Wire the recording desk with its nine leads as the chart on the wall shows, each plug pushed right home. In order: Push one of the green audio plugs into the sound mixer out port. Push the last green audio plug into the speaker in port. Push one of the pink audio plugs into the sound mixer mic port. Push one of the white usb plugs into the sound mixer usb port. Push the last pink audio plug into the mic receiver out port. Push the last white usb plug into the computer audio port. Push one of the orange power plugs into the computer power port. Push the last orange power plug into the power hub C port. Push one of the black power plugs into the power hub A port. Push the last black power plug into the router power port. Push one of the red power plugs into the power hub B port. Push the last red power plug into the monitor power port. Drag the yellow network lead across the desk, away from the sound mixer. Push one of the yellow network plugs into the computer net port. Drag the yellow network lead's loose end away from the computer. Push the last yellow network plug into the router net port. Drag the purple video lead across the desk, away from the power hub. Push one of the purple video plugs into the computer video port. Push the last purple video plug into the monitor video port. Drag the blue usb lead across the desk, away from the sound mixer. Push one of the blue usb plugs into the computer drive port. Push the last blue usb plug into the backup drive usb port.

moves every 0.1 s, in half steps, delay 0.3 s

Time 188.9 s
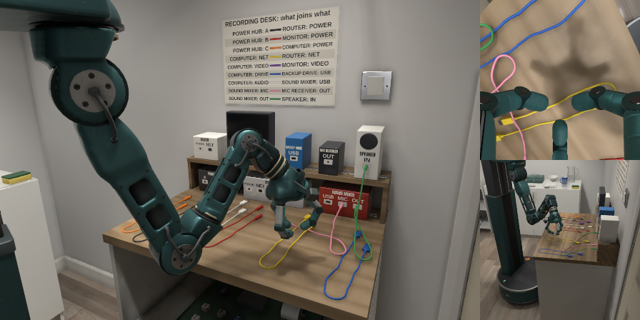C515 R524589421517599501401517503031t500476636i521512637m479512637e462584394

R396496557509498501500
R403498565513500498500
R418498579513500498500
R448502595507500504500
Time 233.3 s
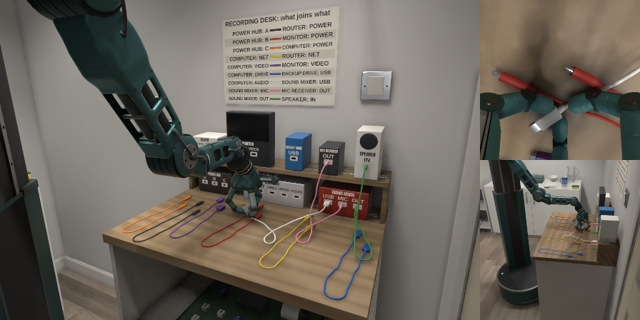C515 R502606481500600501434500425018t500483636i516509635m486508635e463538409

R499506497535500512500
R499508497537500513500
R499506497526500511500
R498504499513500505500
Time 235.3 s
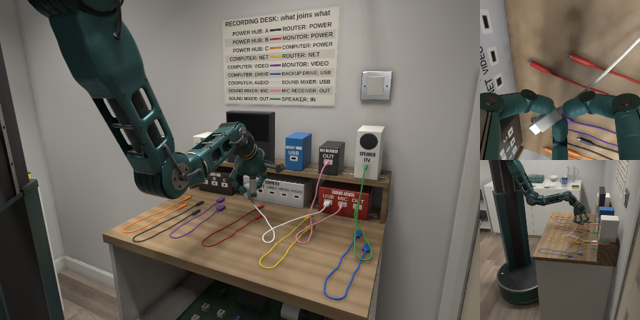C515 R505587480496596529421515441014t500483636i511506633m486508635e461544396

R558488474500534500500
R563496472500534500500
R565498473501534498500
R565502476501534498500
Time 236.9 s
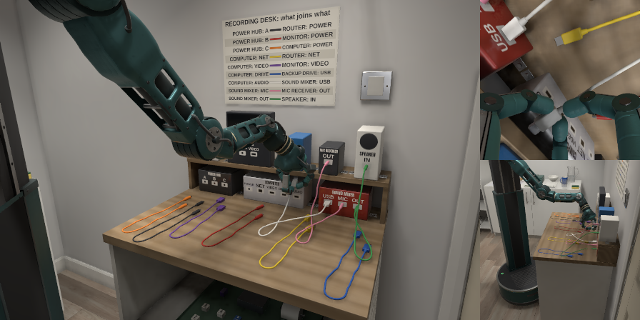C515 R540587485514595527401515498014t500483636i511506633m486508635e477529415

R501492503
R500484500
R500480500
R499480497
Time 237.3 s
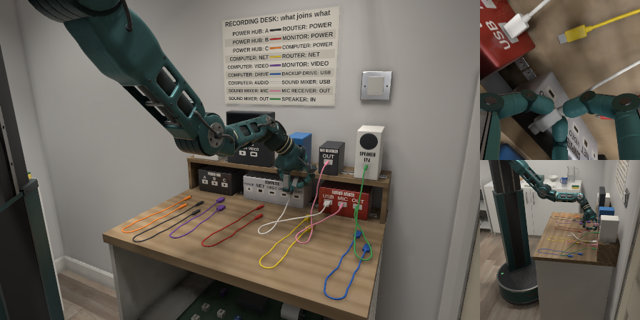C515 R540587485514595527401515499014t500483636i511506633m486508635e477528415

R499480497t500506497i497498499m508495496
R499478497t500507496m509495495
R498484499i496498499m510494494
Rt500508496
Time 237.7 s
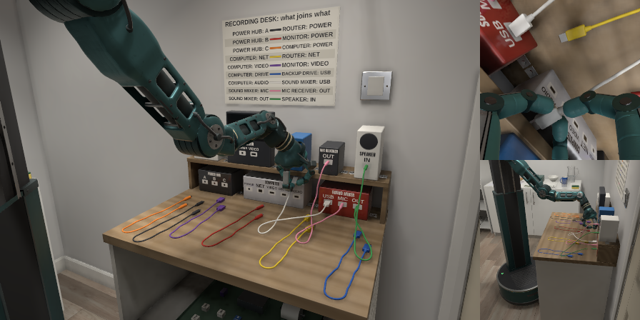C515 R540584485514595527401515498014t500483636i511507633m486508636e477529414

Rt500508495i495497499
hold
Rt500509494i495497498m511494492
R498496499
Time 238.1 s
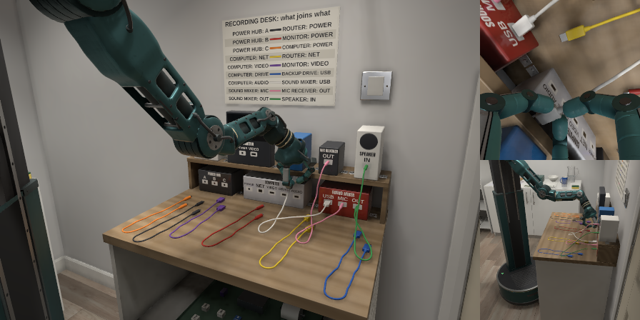C515 R540582485514595527401515498014t500483638i511507633m486508638e477529414

R495500492
R491506483
R485512470
R480516463t500508495i496498499m510494493
R482536464496500502500t500507496i497498499m509495494
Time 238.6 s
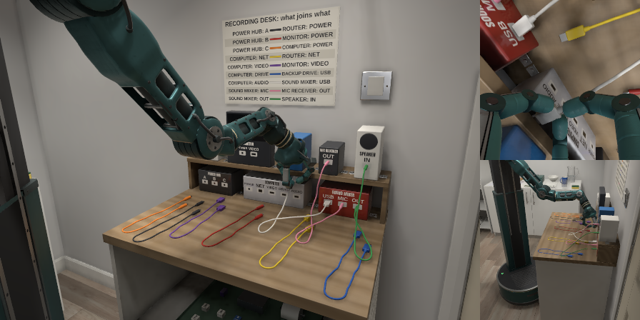C515 R539582484514595527401515498014t500483638i511506633m486508638e476530414

R489556472491500504500
R497562486490500506500
R502554501492500505500
R510540515
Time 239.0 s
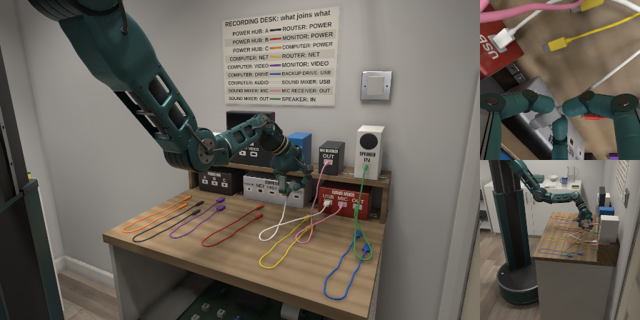C515 R536589477513596525401514498013t500483637i511506634m486508638e473535408

R513528524t500508495i496498497m510494493
R509512520i495497497m511494493
Rt500509494i495497496m511493492
R500500500t500508495i496498497m510494493
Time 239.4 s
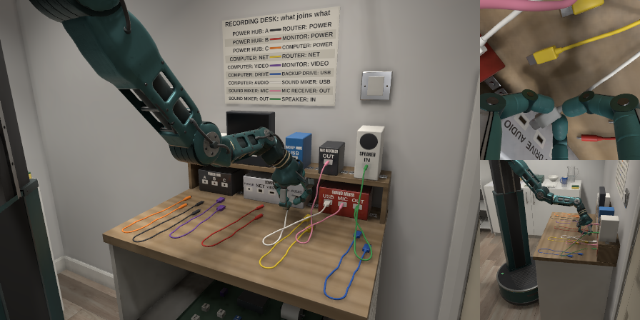C515 R537598478511597521401512497013t500483637i511506634m486508638e475532411

Rt500507496i497499498m509495494
R499500497497500501500
R488502488487502506500
R476506478477502512500
R468510472470502515500
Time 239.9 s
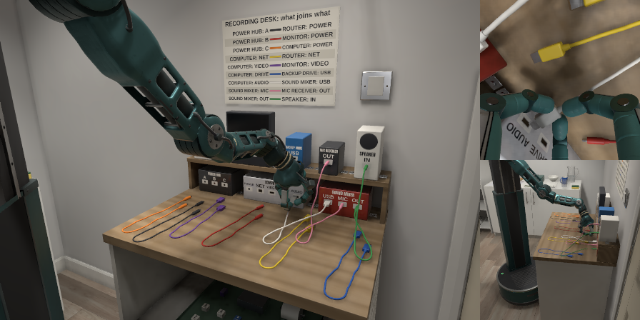C515 R538599480511597521401512497013t500483637i511506634m486508638e477529415

R470512473470500515500
R481518482480500509500
R490524489492500505500
R498526496
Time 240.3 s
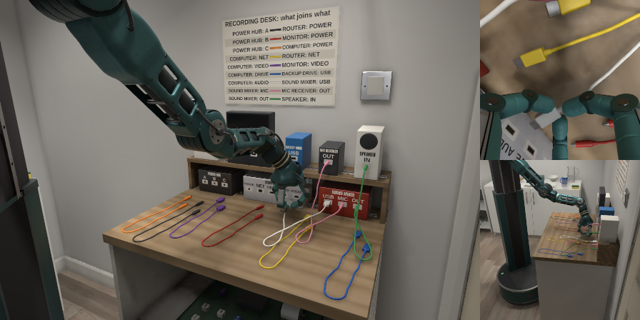C515 R533601475503600505400504497013t500483637i511506634m486508638e479524419

R500518500
R500510500
hold
hold
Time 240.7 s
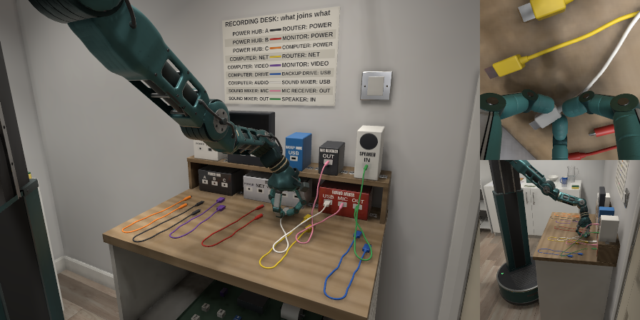C515 R531605473500600499400500497013t500483637i511506634m486508638e480521422

hold
Rt500506496i498499499m507496495
Rt500501498i503502501m502499497
Rt500495499i508505502m495503498
Rt500493500i510506502m494504499
Rt500494500i510506502m493504500
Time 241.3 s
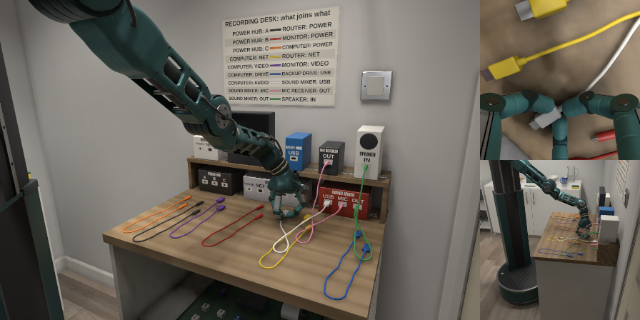C515 R531606473500600500400500497013t500483637i511506634m486508638e481519423

Ri504503501m496502501
Rt500499499m499501500
hold
R500498500
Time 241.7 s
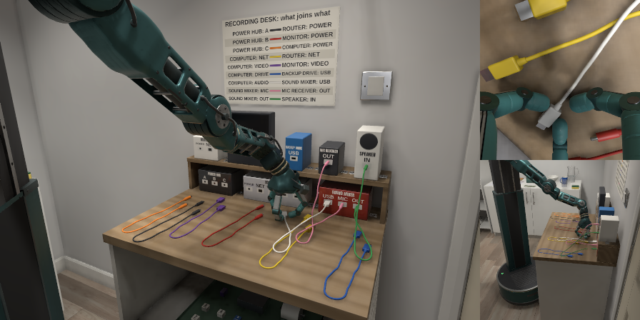C515 R531606473500600500400500497031t500476637i521512636m480512636e481519423

R500494500
R500486500
R500476500
R490466506
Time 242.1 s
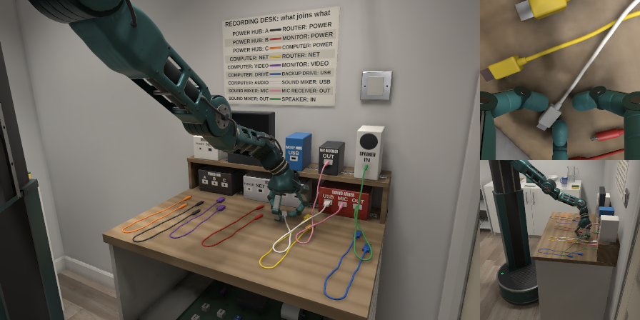C515 R531606473500600500400500497032t500476636i521512637m479512636e480520422

R474462517
R469468521
R480482514
hold
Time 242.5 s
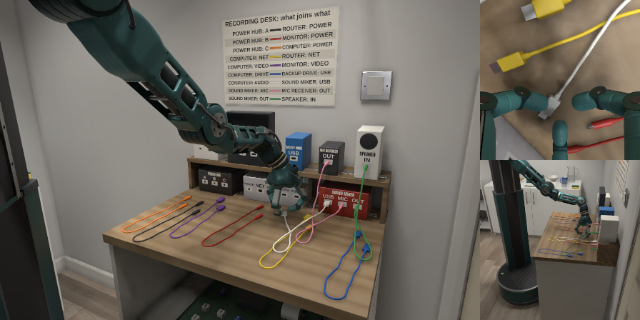C515 R530601474500600500400500497032t500476636i521512637m479512636e478524420

hold
hold
hold
R507502497500488500500
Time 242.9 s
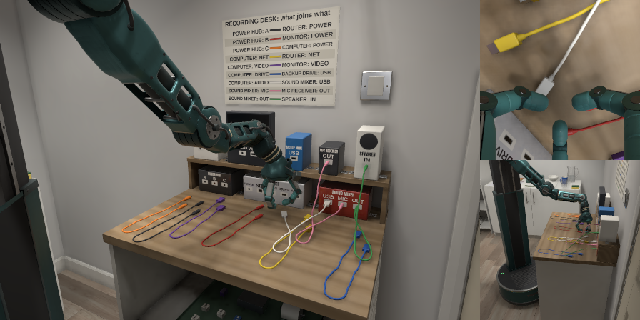C515 R526597476500600500400500497032t500476636i521512637m479512636e476525420

R510506494500476500500
R514508492500470500500
R514506492500470500500
R516506493500470500500
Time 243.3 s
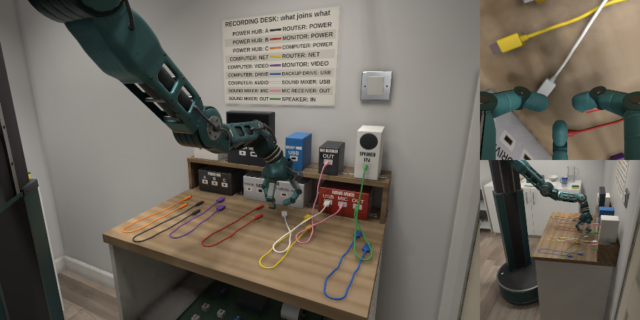C515 R527598476500600499400500492032t500476636i521512637m479512636e476525420

R513508494500470500500
R512508496502470501500
R509510496502472501500
R507518497500480500500
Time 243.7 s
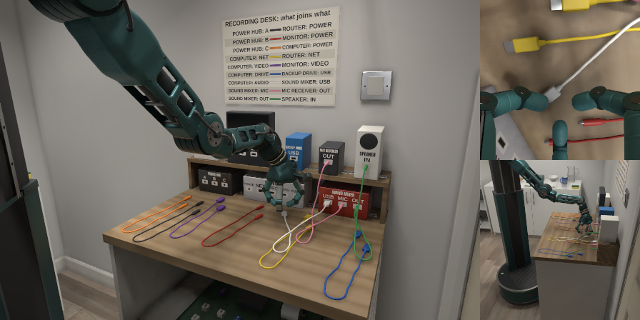C515 R530599474500600499404500471032t500476636i521512637m479512636e477528416

R505528496500490500500
R504526498
R503520499
R500514500
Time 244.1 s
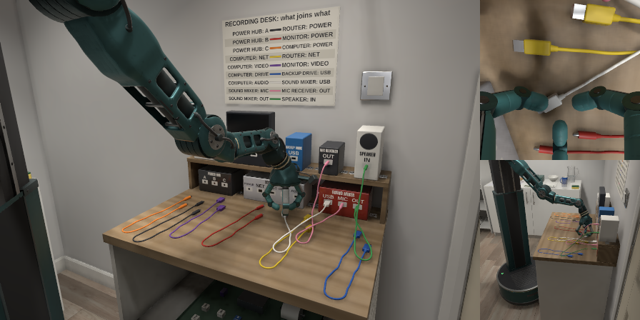C515 R531603473500600499411500455032t500476636i521512637m479512636e478529414

R500510500
R500506500
hold
hold
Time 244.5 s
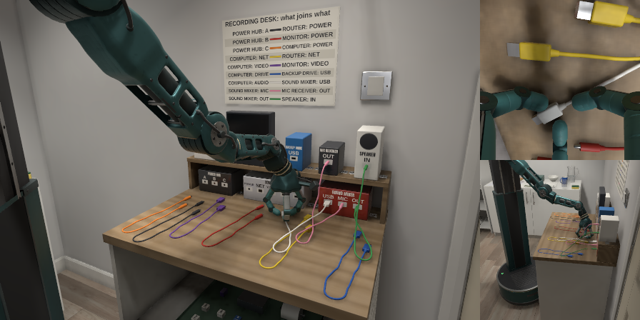C515 R532606473500600500411500455032t500476636i521512637m479512636e479527415

hold
Rt500503500i498499500m502499500
Rt500505500i496498500m504497500
hold
Rt500504500i496498500m504497500
Rt500503500i496498500m504497500
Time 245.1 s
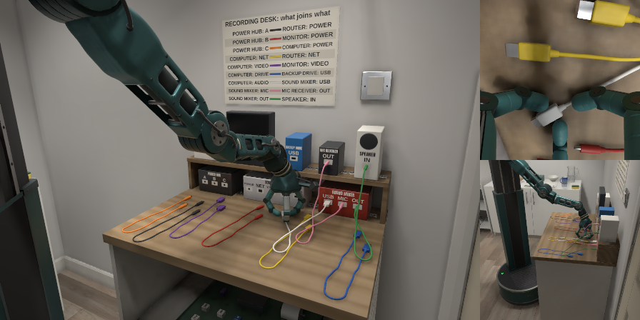C515 R532606473500600500411500455028t500479636i520511636m481511637e479527415

Rt500503501i496498501m504497500
Rt500498500i496498500m500500499
Rt500501499i498499499m503498498
Rt500504497i494497496m507496496
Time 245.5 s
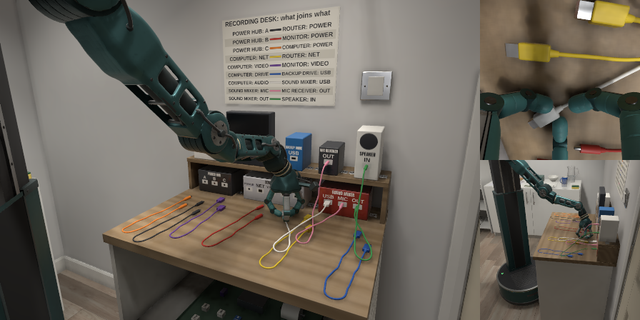C515 R532606473500600500411500455020t500482637i517510637m484509637e479527415

Rt500507496i492495494m510494494
R500502500503500499500t500508496
R500504500514500499500
R501504498529500499500i499499500
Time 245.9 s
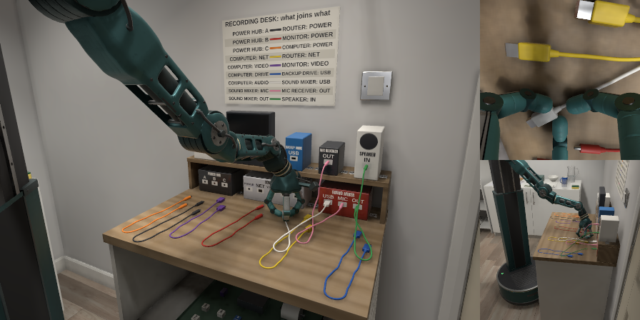C515 R532606473500600500411500455016t500481637i512507634m485509637e479527415

R499506497538500499500
R499504497539500497500
R499502497524500498500t500509495i499499500m511494493
R500498500
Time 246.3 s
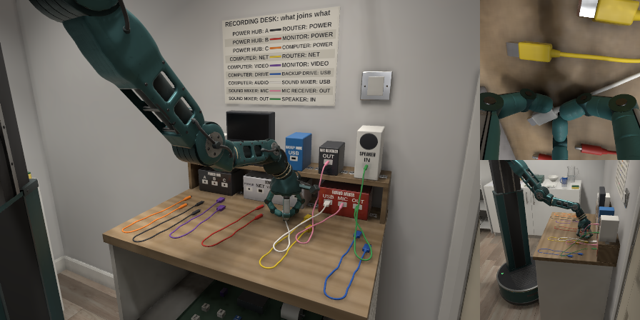C515 R532607474501599516411508455013t500482637i508504631m485509637e476535407

R499490502502500501500
R499478502502500501500
R500462500
R501452498
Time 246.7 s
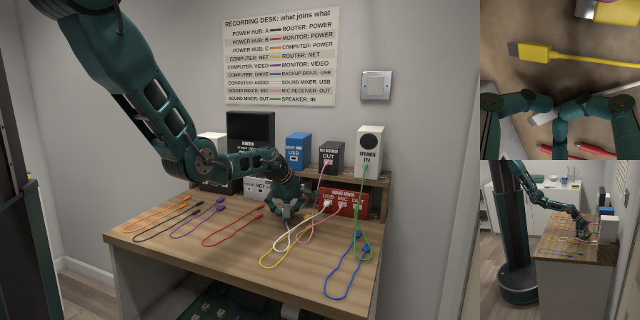C515 R532605474502596527411514456013t500482637i507504631m485509637e473538401

R501466498
R500488500
hold
hold
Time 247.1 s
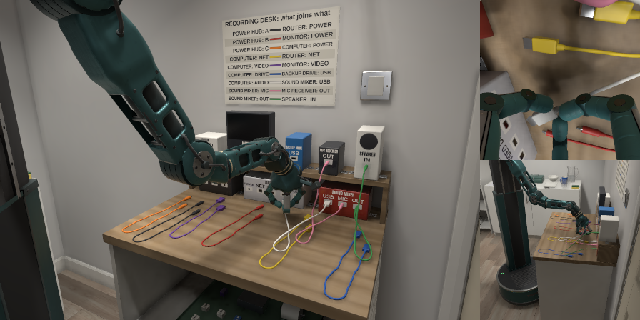C515 R532598474502596527411514457012t500482637i507504631m485509637e472539400

R503498502497512501500
R506496501496526500500
R508494502494532499500
R506496501494532499500
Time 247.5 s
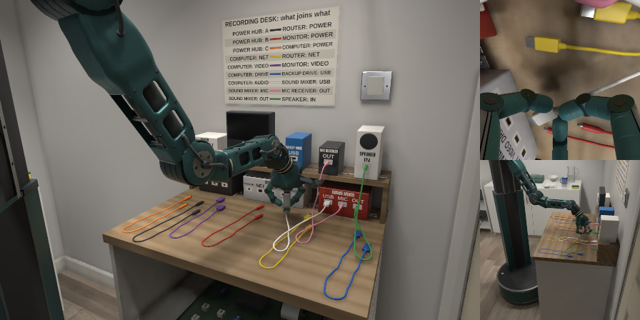C515 R532598474502596527410513459012t500482637i507504631m485509637e473539401

R507496504494532499500
R507498504494532499500
R509498508494528499500
R512502512496522500500
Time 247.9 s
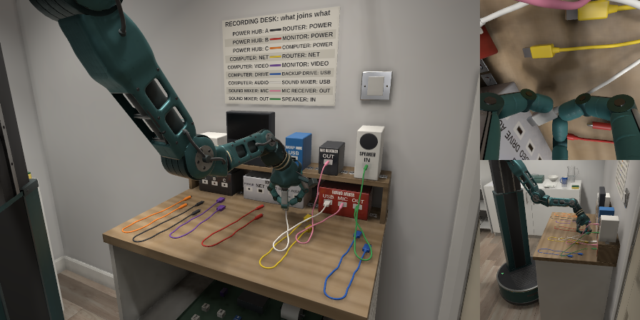C515 R534597474508597522403512480012t500482637i507504631m485509637e473537405

R515510521498512499500
R516516528
R511512521
R504504509500500500500
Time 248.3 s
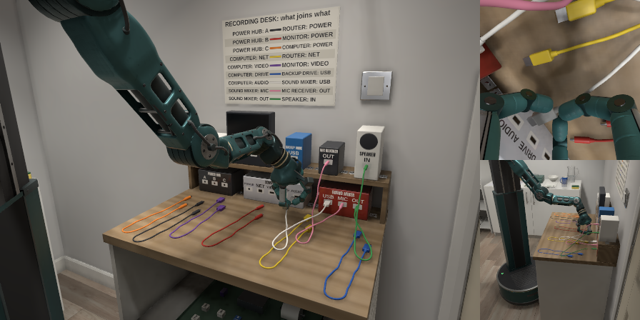C515 R536598477512598517401513495012t500482637i507504631m485509637e475531412

hold
hold
hold
hold
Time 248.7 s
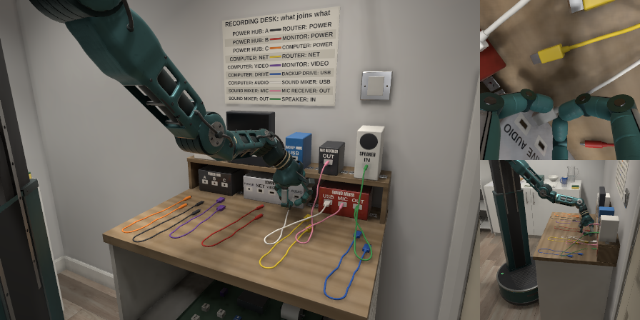C515 R538599479512598517401513495012t500482637i507504631m485509637e477528416

R502502504
R505502508501500503500
R506502510
R507500509
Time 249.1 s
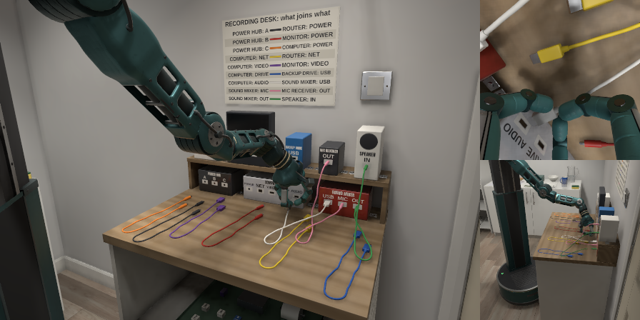C515 R538599480512598517401513495012t500482637i507504631m485509637e478527416

R503500507
R503500507
R503500507
R503500507
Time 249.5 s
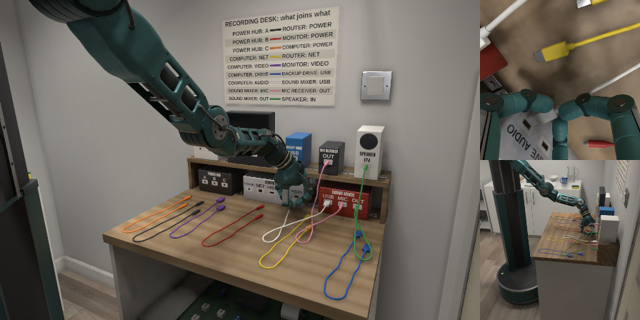C515 R539600481511598517401512495012t500482637i507504631m485509637e479525418

hold
hold
hold
R501496503
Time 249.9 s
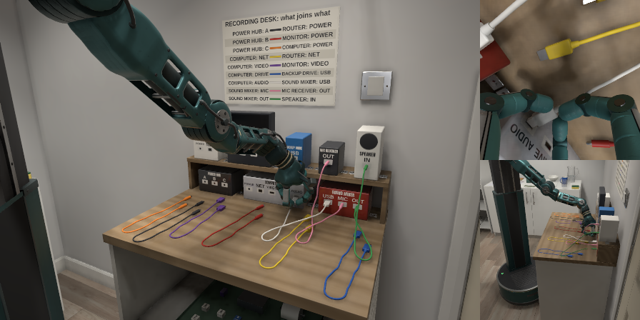C515 R539600482511598517401512495012t500482637i507504631m485509637e481522421

R501492503
R502490504
R502488504
R502488504
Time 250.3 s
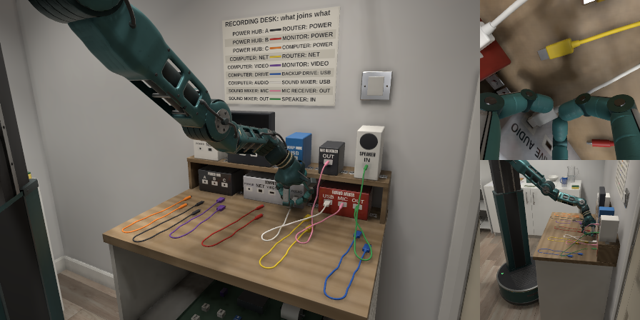C515 R539600482511598517401512495012t500482637i507504631m485509637e481522420

R502490504
Rt500509495i499499500m512493493
hold
R501496505
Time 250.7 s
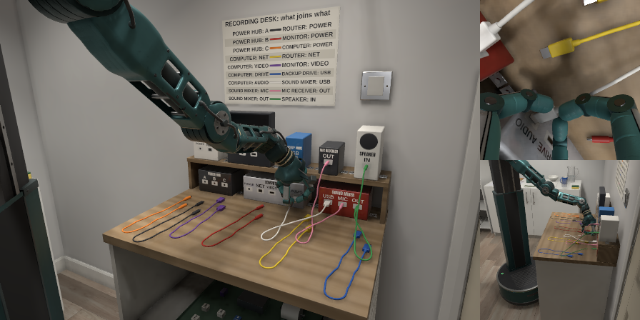C515 R539598482511598517401512495012t500482637i507504631m485509637e480523420

hold
Rt500512492i497498498m516491489
Rt500519486i489494490m524486479
Rt500525480i483490483m530483469
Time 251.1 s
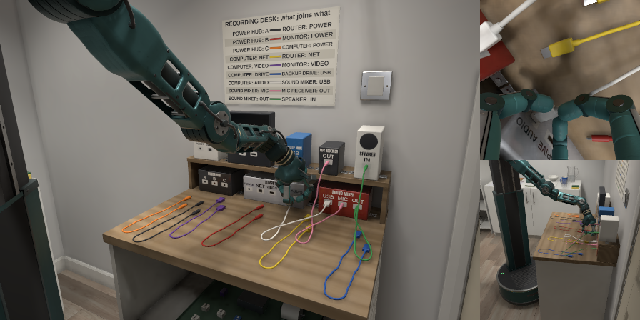C515 R539598482511598517401512495011t500482638i506503631m485509638e480523420

Rt500526479i486492487m531482468
Ri494496496
Ri501500505m531482467
hold
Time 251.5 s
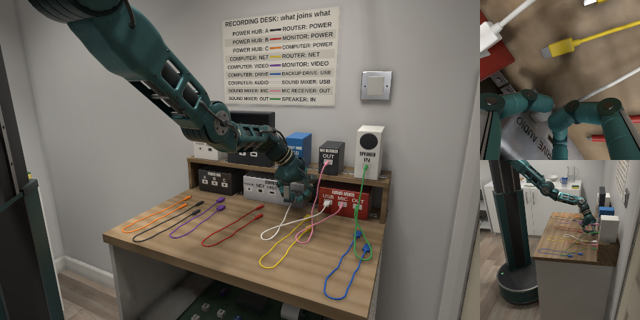C515 R539597482511598517401512495013t500483639i491495618m485509639e480523420

Rt500525477i501501503
R502496508i499500499
R503494511503498499500
R503492514505498499500
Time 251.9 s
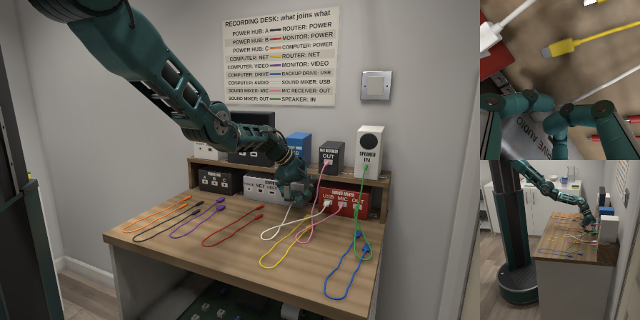C515 R539597482511598517401512495013t500483640i491495622m485508639e480523420

R505492515
R505492515
hold
hold
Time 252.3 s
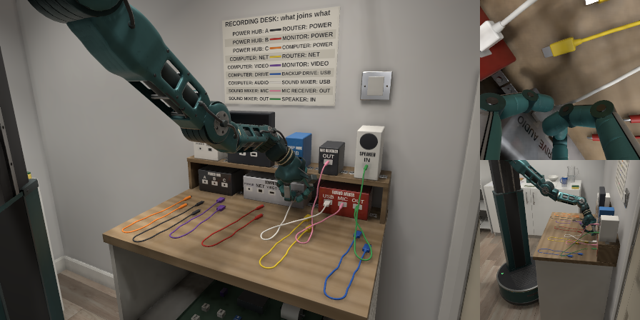C515 R539597483511598518401512495013t500483639i490494621m485508639e480523420

R504492516
R505490519
R506488522
hold
R506492522
